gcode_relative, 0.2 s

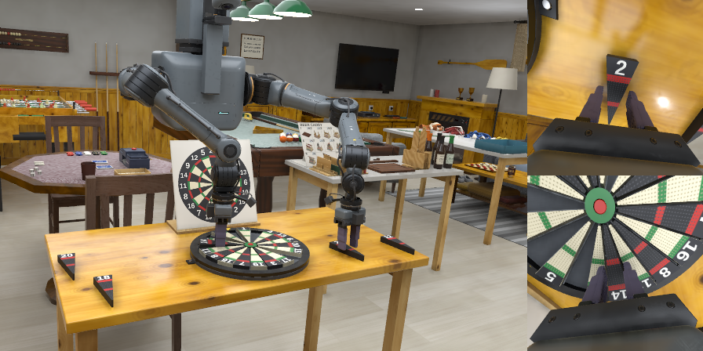R 439 -84 47, -1 -1 -100, 95 -32 0, 31. L 562 317 31, 5 1 -100, -10 100 0, 42. Base. Camera 1705 -656 586, -85 48 -23, 47 88 7

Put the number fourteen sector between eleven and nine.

T1 G91 G1 X-0.1 Y-0.6 Z-1.8 A1.5 B-0.4 C0.2 S26.0
T2 G91 G1 X0.6 Y-0.1 Z-2.5
